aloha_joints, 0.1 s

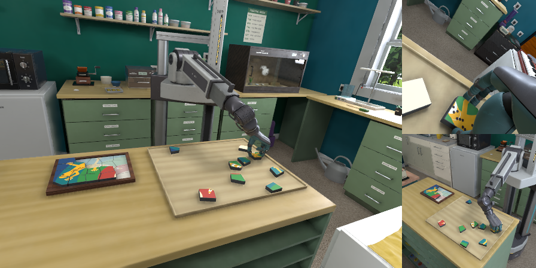R joints -34 74 95 39 -69 -88, 455 409 24, -1 0 -100, -33 94 0, 43, tips 15 16 122, 23 74 123, 6 74 123, -9 31 76, -18 32 69. Torso joints 703. Base. Camera 1405 136 490, -92 0 -38, -4 100 9
[-0.591, 1.291, 0.095, 0.681, -1.204, -1.537, 0.47, 0.015, 0.016, 0.122, 0.023, 0.074, 0.123, 0.006, 0.074, 0.123, -0.009, 0.031, 0.076, -0.018, 0.032, 0.069, 0.703, 0.000, 0.000, 0.000]

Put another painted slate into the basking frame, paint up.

[-0.590, 1.290, 0.095, 0.681, -1.204, -1.538, 0.29, 0.016, 0.027, 0.120, 0.023, 0.067, 0.122, 0.006, 0.066, 0.121, -0.009, 0.030, 0.072, -0.016, 0.031, 0.065, 0.703, 0.000, 0.000, 0.000]
